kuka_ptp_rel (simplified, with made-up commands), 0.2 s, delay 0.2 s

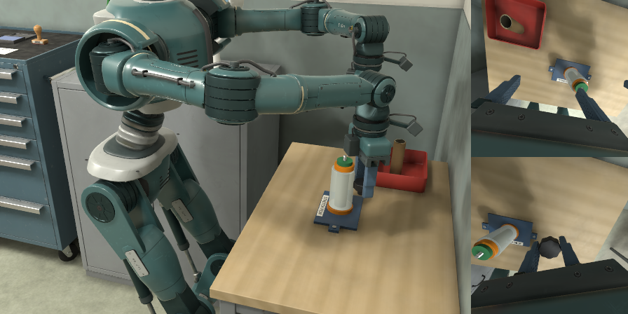R joints 94 27 -101 77 -85 82 -156, 544 -136 952, 1 0 -100, 44 -90 0, 38. L joints 91 25 -84 85 -90 96 -121, 509 96 1011, 0 0 -100, 0 -100 0, 110. Torso joints 406. Base. Camera 587 -1078 1469, -29 85 -44, 95 32 0

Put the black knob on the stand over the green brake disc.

R: PTP_REL {A1 1.17, A2 -4.29, A3 1.43, A4 0.91, A5 0.86, A6 1.52, A7 1.04}
R: GRIP(28.3)
L: PTP_REL {A1 -0.23, A2 3.99, A3 0.17, A4 -0.65, A5 -0.27, A6 0.05, A7 -4.67}
